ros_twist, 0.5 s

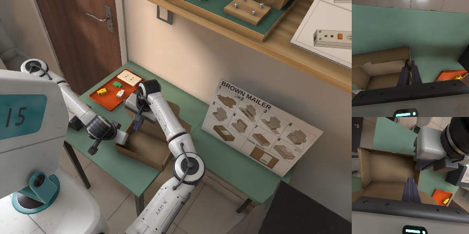R 485 80 119, -5 21 -98, -21 95 22, 0. L 436 122 46, 44 10 -89, -22 98 0, 8. Base. Camera 68 -341 955, 53 31 -79, 60 -80 9

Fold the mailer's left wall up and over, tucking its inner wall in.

right_twist: {linear: {x: -0.003, y: 0.087, z: -0.050}, angular: {x: 0.07, y: 0.02, z: 0.01}}
right_gripper: {position: 0.000}
left_twist: {linear: {x: 0.000, y: 0.000, z: 0.000}, angular: {x: 0.00, y: 0.00, z: 0.00}}
left_gripper: {position: 0.000}
cmd_vel: {linear: {x: 0.000, y: 0.000}, angular: {z: 0.000}}
